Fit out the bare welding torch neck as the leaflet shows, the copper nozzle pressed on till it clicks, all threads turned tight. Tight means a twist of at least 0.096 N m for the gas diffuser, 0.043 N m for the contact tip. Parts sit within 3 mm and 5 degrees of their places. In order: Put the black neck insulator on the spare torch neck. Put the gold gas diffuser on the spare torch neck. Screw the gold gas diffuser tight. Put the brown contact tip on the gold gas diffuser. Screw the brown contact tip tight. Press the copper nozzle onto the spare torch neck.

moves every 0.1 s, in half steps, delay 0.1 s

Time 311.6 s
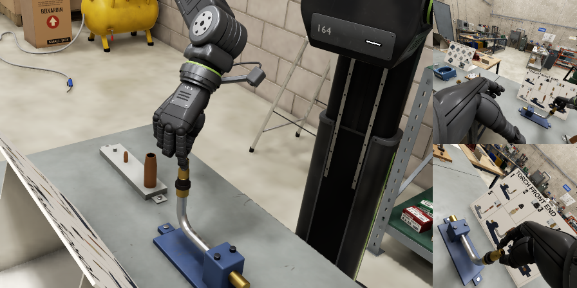C529 R495597412500600501448501414000t505530604i519547605m506537561r492534554l482534549e489536504 L599541410425563518519494598080t513510603i518411604m503411605r489410602l476412586e700524466

Rt509506498
Ri497493497
Rt509507497
hold
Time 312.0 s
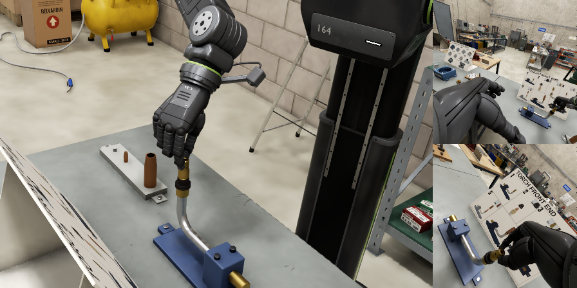C529 R495597412500600501448501414001t508529604i515548605m506537561r492534554l482534549e489536504 L599540410425563518519494598080t513510603i518411604m503411605r489410602l476412586e700524466

Rt505498500i499502500
R501498502t504495500i499505500
Rt503495500i499505500
Rt499497500i502503500
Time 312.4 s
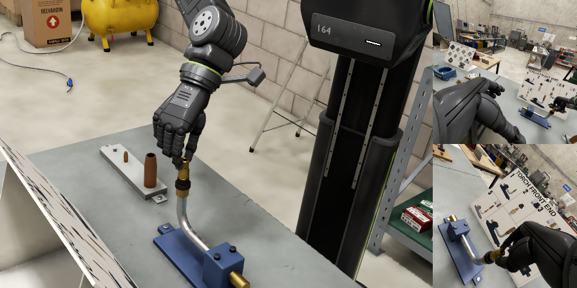C529 R496597412500600501448501414008t513524604i513552605m506537561r492534554l482534549e489536504 L600540410425563518519494598080t513510603i518411604m503411605r489410602l476412586e700524466

Rt492500500i506500500
Rt489504500i510497500
Rt490506500i509495500
Rt496507500i504494499
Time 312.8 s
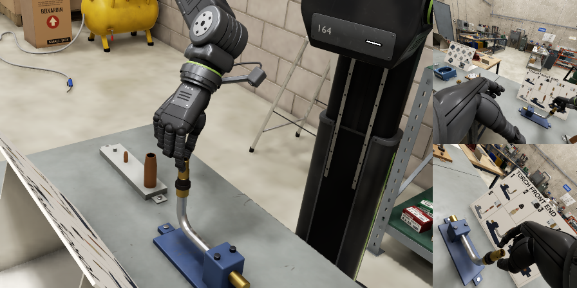C529 R496597412500600501448501414007t504525604i521552605m506537561r492534554l482534549e489536504 L599541410425563518519494598080t513510603i518411604m503411605r489410602l476412586e700524466

Rt503508500i498492499
Rt507509499i495490498
Rt508506499i495493498
hold
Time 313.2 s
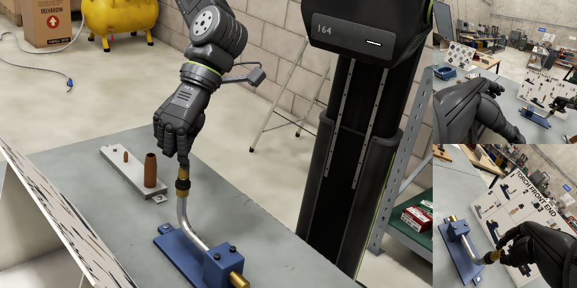C529 R495597412500600501448501414000t504532604i521545605m506537561r492534554l482534549e489536504 L599541410425563518519494598080t513510603i518411604m503411605r489410602l476412586e700524466

Rt507504500
Ri498495498
Rt508505499i497495498
Rt509505498i497494497
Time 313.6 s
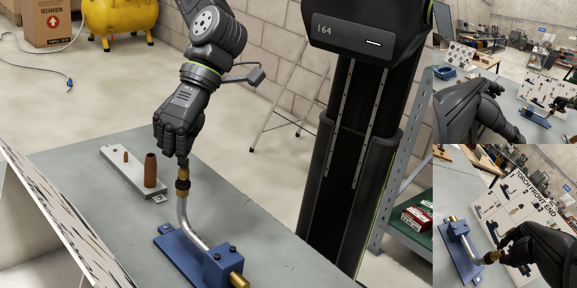C529 R495597412500600501448501414000t505531605i519547605m506537561r492534554l482534549e489536504 L599541410425563518519494598080t513510603i518411604m503411605r489410602l476412586e700524466

Ri497494497
hold
Rt508507498i498493497
Rt503498500i498501500
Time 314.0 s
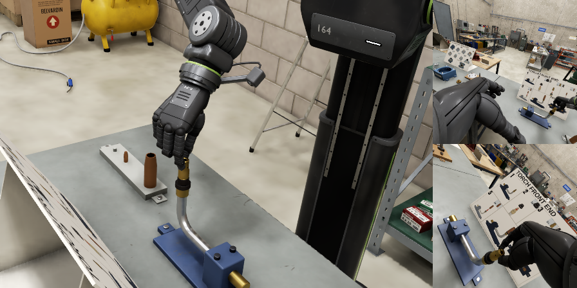C529 R495597412500600501448501414001t507529604i516548605m506537561r492534554l482534549e489536504 L599541410425563518519494598080t513510603i518411604m503411605r489410602l476412586e700524466

Rt503496500i500504500
Rt502494500i501505500
Rt500496500i502504500
Rt496499500i505501500
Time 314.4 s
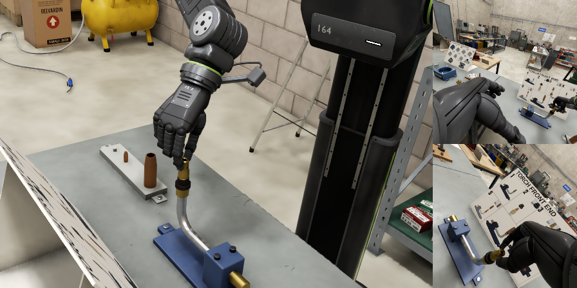C529 R496597412500600501448501414008t510524604i516552605m506537561r492534554l482534549e489536504 L600540410425563518519494598080t513510603i518411604m503411605r489410602l476412586e700524466

Rt493503500i507497500
Rt492505500i507495500
Rt496506500i504495500
Rt501507500i499494499
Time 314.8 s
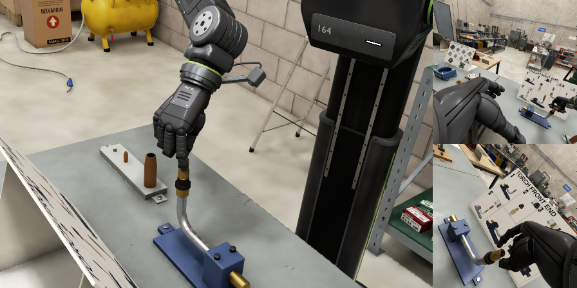C529 R495597412500600501448501414003t502527604i524549605m506537561r492534554l482534549e489536504 L599541410425563518519494598080t513510603i518411604m503411605r489410602l476412586e700524466

Rt506509499i495491498
Rt508509499i495491497
Rt507505500i496494499
Ri497495498
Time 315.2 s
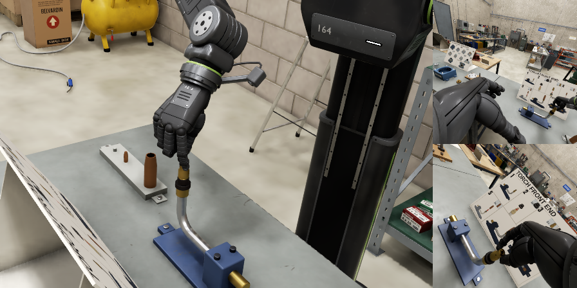C529 R496597412500600501448501414000t505531605i521546606m506537561r492534554l482534549e489536504 L600540410425563518519494598080t513510603i518411604m503411605r489410602l476412586e700524466

Rt507505499
hold
hold
Ri498495498
hold
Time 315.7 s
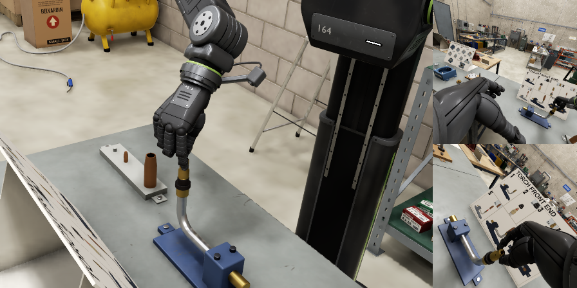C529 R495597412500600501448501414000t505530605i520546605m506537561r492534554l482534549e489536504 L599541410425563518519494598080t513510603i518411604m503411605r489410602l476412586e700524466

Rt507506499
hold
Rt504505499i499495498
Rt501500499i501500499
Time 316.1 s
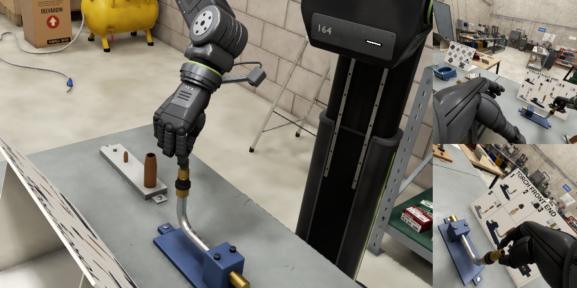C529 R496597412500600501448501414000t506530605i519547605m506537561r492534554l482534549e489536504 L600541410425563518519494598080t513510603i518411604m503411605r489410602l476412586e700524466

Rt498496500i503504500
Rt499496500i502505500
Rt501495500i498505500
Rt505496500i495504500
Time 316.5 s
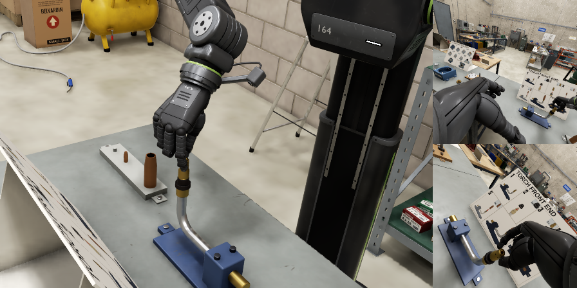C529 R495597412500600501448501414004t505527605i521550605m506537561r492534554l482534549e489536504 L599541410425563518519494598080t513510603i518411604m503411605r489410602l476412586e700524466

Rt507497500i493503500
Rt499500500i501500500
Rt500501500i499501500m500500501
Rt503500500i498501500m500500502r500500501l500499501
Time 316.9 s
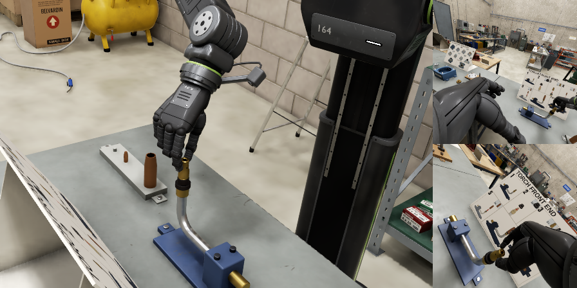C529 R495597412500600501448501414009t508523605i517554605m506537561r492534554l482534549e489536504 L599541410425563518519494598080t513510603i518411604m503411605r489410602l476412586e700524466

Rt505500500i496502500
R499502504t504498500i497503500
R501510504t501498500l500500501
R501518504
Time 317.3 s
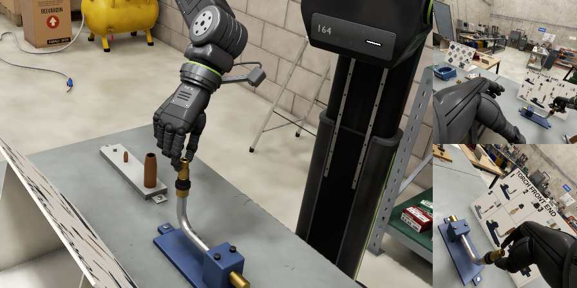C529 R495597412500600501448501414011t513523605i513556605m506537563r492534555l482533550e489537504 L599541410425563518519494598080t513510603i518411604m503411605r489410602l476412586e700524466

R503522505
R501520504
hold
hold
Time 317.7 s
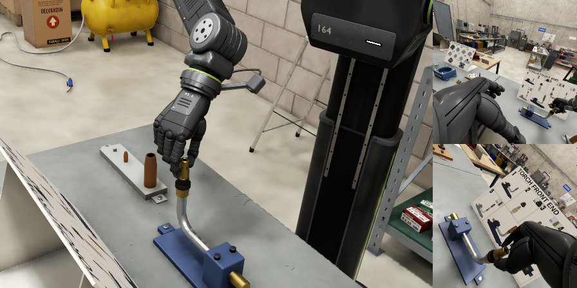C529 R496601412500600501448501414013t513522605i513557605m506537563r492534555l482533550e489538504 L599541410425563518519494598080t513510603i518411604m503411605r489410602l476412586e700524466

hold
hold
Rt500506500i500496500
hold
Rt500506500i500496500
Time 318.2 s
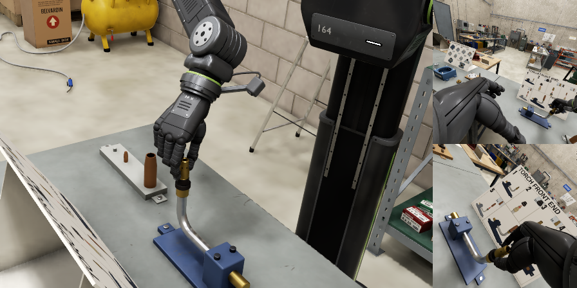C529 R496601412500600501448501414009t513524605i513555605m506537563r492534555l482533550e489538504 L599540410425563518519494598080t513510603i518411604m503411605r489410602l476412586e700524466

Rt500501500i500496500
Ri500495500
Rt500507498i500496499
Rt501514496i501491497m500500498r500500498l500500498
Rt502519493i503486494m500500497l501500498
Rt502519493i503485494r500500497
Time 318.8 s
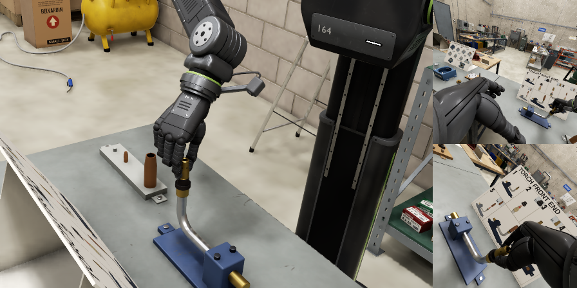C529 R496601412500600501448501414005t513527605i513552605m506537562r492534554l482533549e489538504 L599541410425563518519494598080t513510603i518411604m503411605r489410602l476412586e700524466

Rm500500497l501500498
Rt501518494m500500497r500500498
Rr500500498l500500498
Rm500500497r500500498l500500498
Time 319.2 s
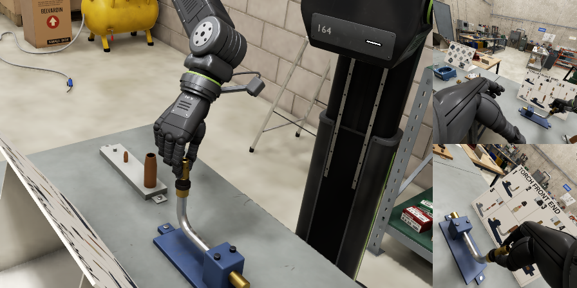C529 R496601412500600501448501414004t513527605i514551605m506537558r492534552l483533547e489538504 L599540410425563518519494598080t513510603i518411604m503411605r489410602l476412586e700524466

hold
Rt503518494m500500498r499500498l500500498
Rm500500498r499500498
hold
hold
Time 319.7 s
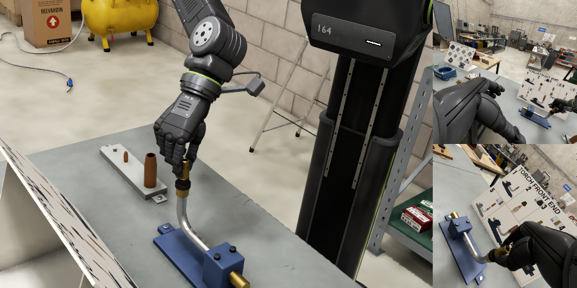C529 R496601412500600501448501414005t513527605i514551605m506537554r491534549l482533544e489538504 L599540410425563518519494598080t513510603i518411604m503411605r489410602l476412586e700524466

Rm500501498r500501499l500501499
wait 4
Rt501512496i501489496m500500501r500500501l500500501
Rt500498500i500502500m500500502
Rt499495500i501505500r500499502l500499502
Rt496497500i505503500m500500502r500499502
Rt492501500i509500500m500500502r500500502l501500502
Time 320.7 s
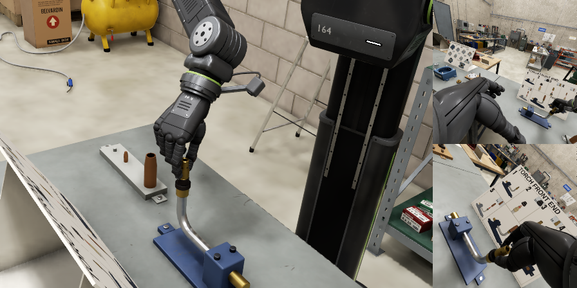C529 R496601412500600501448501414010t512524605i515554605m506538554r492534549l482533545e489538504 L599541410425563518519494598080t513510603i518411604m503411605r489410602l476412586e700524466

Rt489505500i510496500r500500502
Rt492507500i507494500m500500502
Rt499509500i501492499l500500501
Rt508513499i495487497r500500501
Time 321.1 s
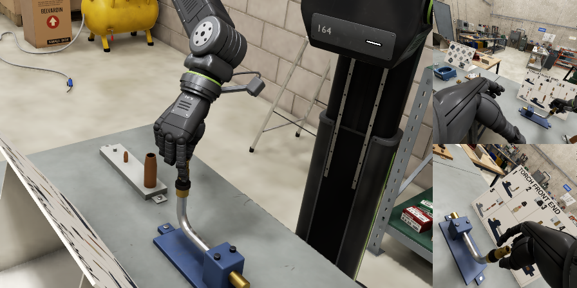C529 R496601412500600501448501414003t501528605i525550605m506538556r492534552l482534546e489538504 L599541410425563518519494598080t513510603i518411604m503411605r489410602l476412586e700524466

Rt513515497i492484494
Rt515510498i493488495
hold
Rt514511497
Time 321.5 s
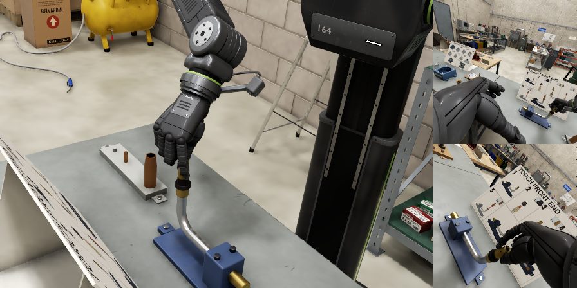C529 R496601412500600500448500414000t505530605i521547605m506538557r492534552l482534547e489538504 L600540410425563518519494598080t513510603i518411604m503411605r489410602l476412586e700524466

Rt513514495i496487494m500500501r500500501
Rt512516494l500500501
Rt511517493i497485493
Rt509519493
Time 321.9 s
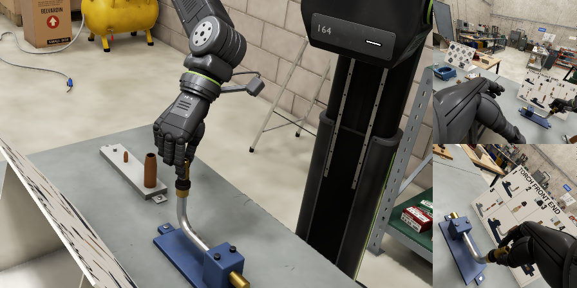C529 R496601412500600501448501414004t511527606i517550606m506538558r492534553l482533548e489538504 L599541410425563518519494598080t513510603i518411604m503411605r489410602l476412586e700524466

hold
Rt506520492i501483493
Rt501500499i499501500
Rt501497499i499504500
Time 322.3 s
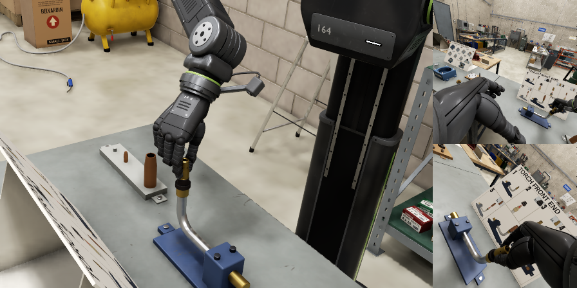C529 R496601412500600501448501414005t515527605i513551605m506538558r492534553l482534548e489538504 L599540410425563518519494598080t513510603i518411604m503411605r489410602l476412586e700524466

Rt500496500i499505500
Rt497497500i502503500
Rt492500500i507501500
Rt487504500i511497500
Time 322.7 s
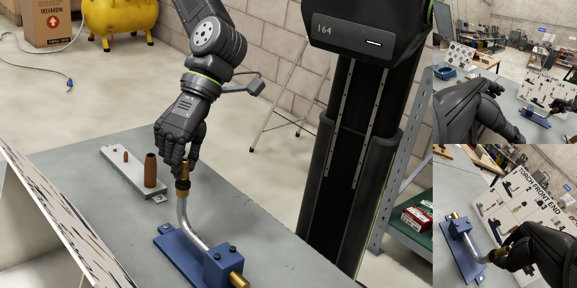C529 R496601412500600501448501414011t514523605i513555605m506538558r492534553l482534548e489538504 L600541410425563518519494598080t513510603i518411604m503411605r489410602l476412586e700524466

Rt488507500i511494500
Rt495508499i506493499
Rt505511499i498489498
Rt512515497i492485494
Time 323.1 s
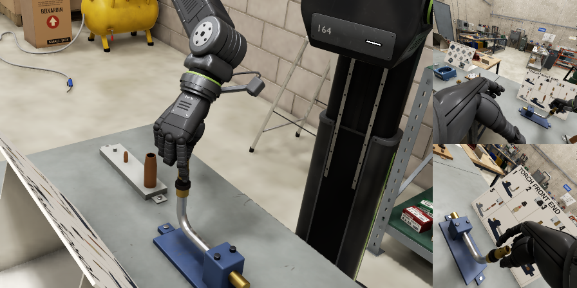C529 R496601412500600501448501414003t501528605i526550605m506538558r492534553l482534548e489538504 L599541410425563518519494598080t513510603i518411604m503411605r489410602l476412586e700524466

Rt513515497i492485494
Rt514509498i494489495
Rt515510497
Rt514512496
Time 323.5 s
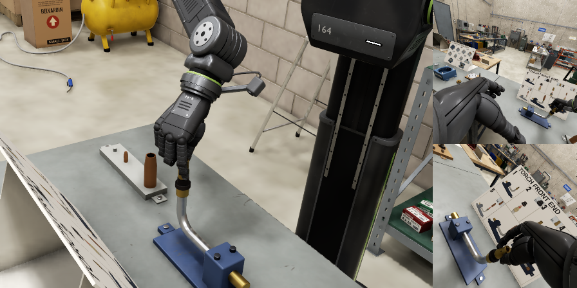C529 R496601412500600501448501414000t505530605i521548605m506538558r492534553l482534548e489538504 L600541410425563518519494598080t513510603i518411604m503411605r489410602l476412586e700524466

Rt513514495i496487494
Rt511516494i496485493
Rt511517493
Rt510519493
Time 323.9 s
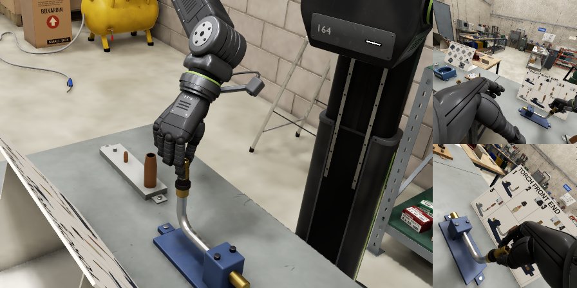C529 R496601412500600501448501414004t509528605i518550606m506538558r492534553l482534548e489538504 L599541410425563518519494598080t513510603i518411604m503411605r489410602l476412586e700524466

hold
hold
Rt505498500i497503500
R501498504t505495500i496506500
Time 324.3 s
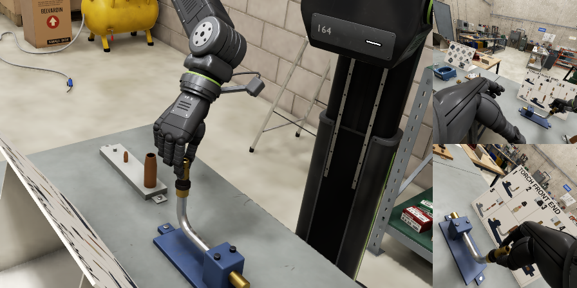C529 R496601412500600501448500414005t510527605i515551606m506538558r492534553l482534548e489538504 L599540410425563518519494598080t513510603i518411604m503411605r489410602l476412586e700524466

Rt504496500i498505500
Rt496498499i504502499
Rt489502500i510498500
Rt487506500i512495500
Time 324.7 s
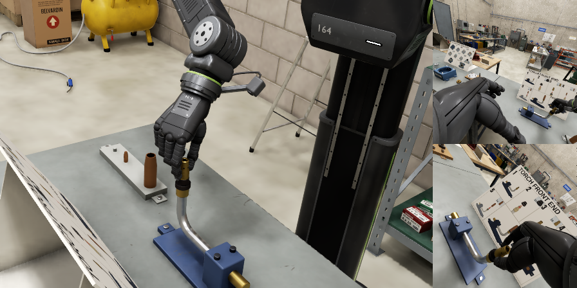C529 R496601412500600501448501414011t511523605i516555605m506538558r492534553l482534548e489538504 L600541410425563518519494598080t513510603i518411604m503411605r489410602l476412586e700524466

Rt491507500i508494500
Rt501510499i501491498
Rt510514498i494486496
Rt514515497i492484494
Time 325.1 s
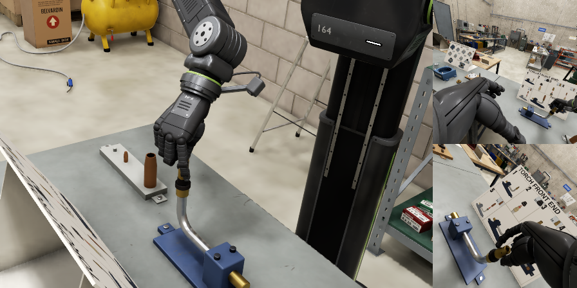C529 R496601412500600501448501414000t503532605i524547605m506538558r492534553l482534548e489538504 L599541410425563518519494598080t513510603i518411604m503411605r489410602l476412586e700524466

Rt515509498i494488495
Ri494488495
Rt514511497i494488494
Rt513513495i494487493
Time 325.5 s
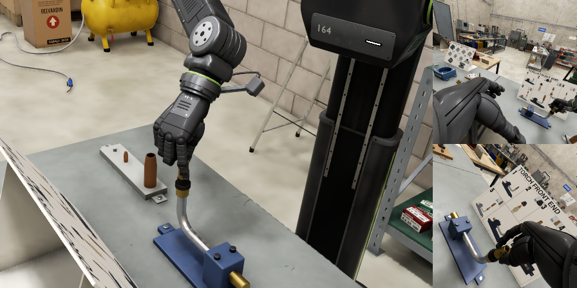C529 R496601412500600501448501414000t505530605i523547605m506538558r492534553l482534548e489538504 L599541410425563518519494598080t513510603i518411604m503411605r489410602l476412586e700524466

Rt513514495
Rt514515494i495486493
Rt513516494
hold
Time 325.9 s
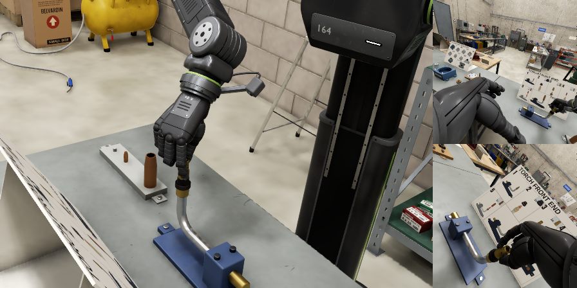C529 R496601412500600501448501414000t505530604i520548605m506538558r492534553l482534548e489538504 L599541410425563518519494598080t513510603i518411604m503411605r489410602l476412586e700524466

Rt513517494
Rt510497500i494504500
Rt510494500i493507500
Rt509493501
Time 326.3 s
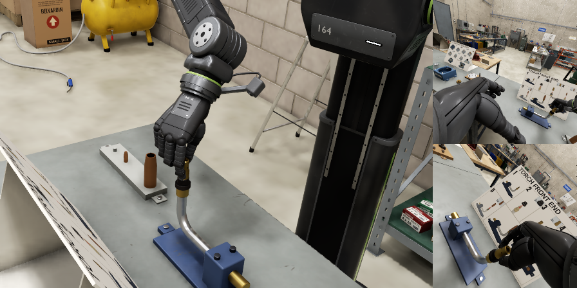C529 R496601412500600500448500414007t510526604i514553605m506538558r492534553l482534548e489538504 L599540410425563518519494598080t513510603i518411604m503411605r489410602l476412586e700524466

Rt500497500i501503500
Rt492500500i508500500
Rt488504500i512496500
Rt489506500i511494500
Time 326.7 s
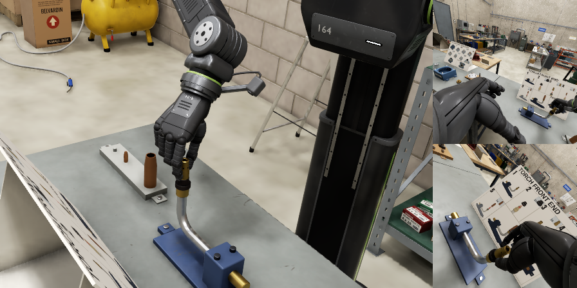C529 R496601412500600501448501414010t506524605i520555605m506538558r492534553l482534548e489538504 L600541410425563518519494598080t513510603i518411604m503411605r489410602l476412586e700524466

Rt496508500i504492499
Rt506512499i496488497
Rt513516497i492484494
Rt515510499i493488496
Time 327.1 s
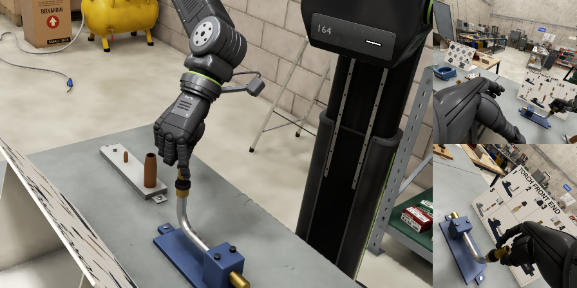C529 R496601412500600501448501414000t503531605i524547604m506538558r492534553l482534548e489538504 L599541410425563518519494598080t513510603i518411604m503411605r489410602l476412586e700524466

Rt514510498
Ri494488495
Rt513512496i495487494
Rt514513495i496486493
Rt514515494i496485493
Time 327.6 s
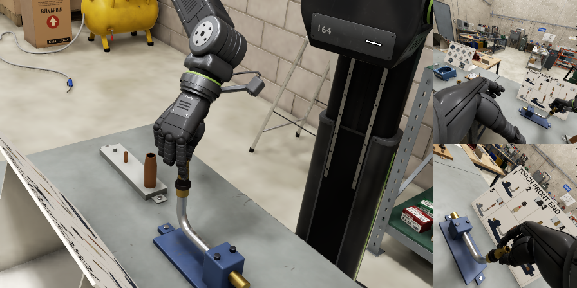C529 R496601412500600501448501414000t505530605i520549606m506538558r492534553l482534548e489538504 L599541410425563518519494598080t513510603i518411604m503411605r489410602l476412586e700524466

Rt514516494
Rt513516494
hold
Rt509515494i499484493
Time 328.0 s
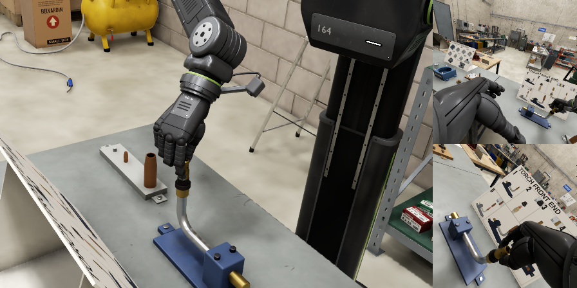C529 R496601412500600501448500414001t505530604i517550605m506538558r492534553l482534548e489538504 L599541410425563518519494598080t513510603i518411604m503411605r489410602l476412586e700524466

Rt508508497i498491496
Rt508497500i497502499
Rt508493501i497506500
hold
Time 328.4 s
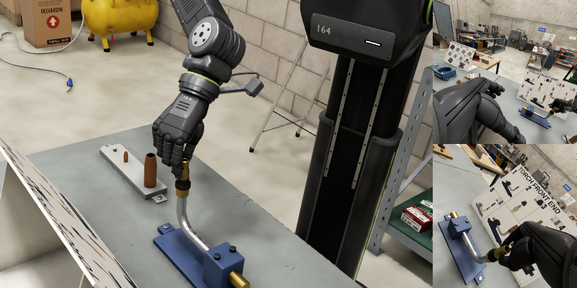C529 R495601412500600501448501414006t509527604i514552605m506538558r492534553l482534548e489538504 L599541410425563518519494598080t513510603i518411604m503411605r489410602l476412586e700524466

Rt503497500i500503500
Rt499498500i501501500
Rt498499500i502500500
Rt500501500i499500500
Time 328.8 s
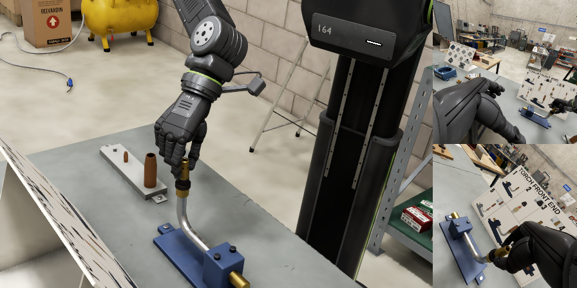C529 R496601412500600501448501414012t513523604i513556605m506538558r492534553l482534548e489538504 L600541410425563518519494598080t513510603i518411604m503411605r489410602l476412586e700524466

Rt499500500i499500500m500499503r500500501l500500501
Rm499499504r500500502l501499502
Rt500499500m499500502
R499482504t500499500m500500502
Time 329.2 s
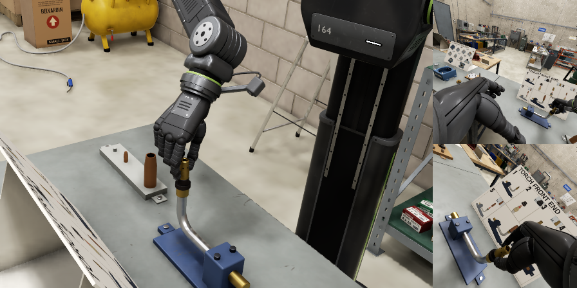C529 R496601412500600501448501414011t513523604i513556605m506537560r492534554l482533549e489538504 L599541410425563518519494598080t513510603i518411604m503411605r489410602l476412586e700524466

R499460504
R498436508490500505500
R497424516478500512500
R486430533467502520500
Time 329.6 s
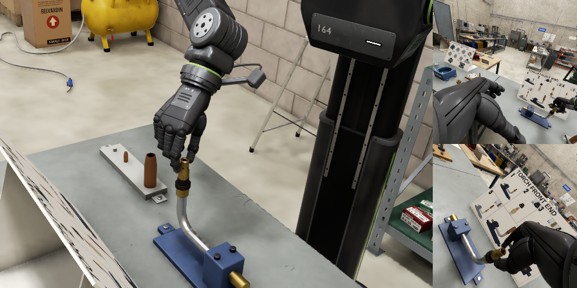C529 R496595412499600498448498414012t512522605i513556605m506537562r492534555l482533550e487534506 L599541410425563518519494598080t513510603i518411604m503411605r489410602l476412586e700524466

R476448555462502522500
R466478575460500524500
R457504590460500524500
R452528601467498520500
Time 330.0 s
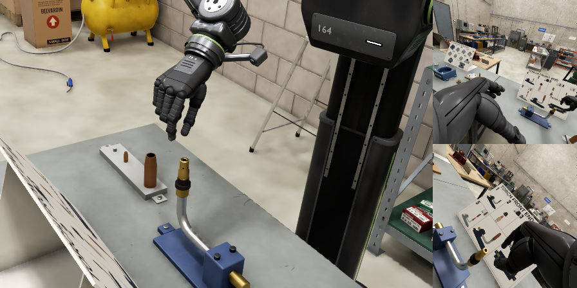C529 R491587420486596477450473418012t512522605i513556605m506537562r492534555l482533550e479532520 L600540410425563518519494598080t513510603i518411604m503411605r489410602l476412586e700524466

R445542609478500512500
R442550614
R439554618
R449548604498500499500e473558615
